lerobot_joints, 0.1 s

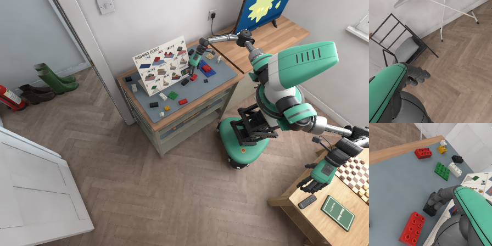R joints 91 95 -72 101 113 -63 -37, 490 -433 86, 0 0 -100, 79 62 0, 80, tips 15 0 124, 24 94 126, 7 94 125, -10 40 66, -21 39 60. L joints 95 145 -43 131 104 -83 33, 245 500 265, 0 1 -100, -77 -64 0, 96, tips 15 12 123, 21 -106 124, 4 -106 125, -13 -107 122, -28 -104 102. Torso joints 145. Base. Camera 865 476 1054, -16 -44 -88, -96 26 4
{"right_j1.pos": 90.6, "right_j2.pos": 95.1, "right_j3.pos": -71.6, "right_j4.pos": 100.9, "right_j5.pos": 113.0, "right_j6.pos": -62.6, "right_j7.pos": -36.5, "right_grip.pos": 83, "right_thumb_x.pos": 14.8, "right_thumb_y.pos": -0.5, "right_thumb_z.pos": 124.1, "right_index_x.pos": 23.7, "right_index_y.pos": 94.3, "right_index_z.pos": 125.6, "right_middle_x.pos": 6.6, "right_middle_y.pos": 94.2, "right_middle_z.pos": 125.1, "right_ring_x.pos": -9.6, "right_ring_y.pos": 39.8, "right_ring_z.pos": 65.9, "right_little_x.pos": -21.4, "right_little_y.pos": 38.7, "right_little_z.pos": 59.6, "left_j1.pos": 95.0, "left_j2.pos": 145.0, "left_j3.pos": -42.5, "left_j4.pos": 130.7, "left_j5.pos": 104.4, "left_j6.pos": -83.2, "left_j7.pos": 33.2, "left_grip.pos": 100, "left_thumb_x.pos": 15.1, "left_thumb_y.pos": 12.0, "left_thumb_z.pos": 123.1, "left_index_x.pos": 21.1, "left_index_y.pos": -105.7, "left_index_z.pos": 124.2, "left_middle_x.pos": 4.0, "left_middle_y.pos": -106.3, "left_middle_z.pos": 125.3, "left_ring_x.pos": -12.5, "left_ring_y.pos": -106.8, "left_ring_z.pos": 121.6, "left_little_x.pos": -28.1, "left_little_y.pos": -104.4, "left_little_z.pos": 102.2, "t1.pos": 144.5, "forward.pos": 0.0, "left.pos": 0.0, "turn_left.pos": 0.0}

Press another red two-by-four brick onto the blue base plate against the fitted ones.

{"right_j1.pos": 90.5, "right_j2.pos": 95.0, "right_j3.pos": -71.6, "right_j4.pos": 100.8, "right_j5.pos": 113.0, "right_j6.pos": -62.5, "right_j7.pos": -36.6, "right_grip.pos": 84, "right_thumb_x.pos": 14.9, "right_thumb_y.pos": -0.8, "right_thumb_z.pos": 124.0, "right_index_x.pos": 23.7, "right_index_y.pos": 94.5, "right_index_z.pos": 125.6, "right_middle_x.pos": 6.5, "right_middle_y.pos": 94.8, "right_middle_z.pos": 125.1, "right_ring_x.pos": -9.7, "right_ring_y.pos": 39.7, "right_ring_z.pos": 66.0, "right_little_x.pos": -21.2, "right_little_y.pos": 38.7, "right_little_z.pos": 59.7, "left_j1.pos": 95.0, "left_j2.pos": 145.0, "left_j3.pos": -42.6, "left_j4.pos": 130.7, "left_j5.pos": 104.4, "left_j6.pos": -83.2, "left_j7.pos": 33.2, "left_grip.pos": 100, "left_thumb_x.pos": 15.1, "left_thumb_y.pos": 12.0, "left_thumb_z.pos": 123.1, "left_index_x.pos": 21.1, "left_index_y.pos": -105.7, "left_index_z.pos": 124.2, "left_middle_x.pos": 4.0, "left_middle_y.pos": -106.3, "left_middle_z.pos": 125.3, "left_ring_x.pos": -12.5, "left_ring_y.pos": -106.8, "left_ring_z.pos": 121.6, "left_little_x.pos": -28.1, "left_little_y.pos": -104.4, "left_little_z.pos": 102.2, "t1.pos": 144.5, "forward.pos": -0.1, "left.pos": 0.0, "turn_left.pos": 0.0}
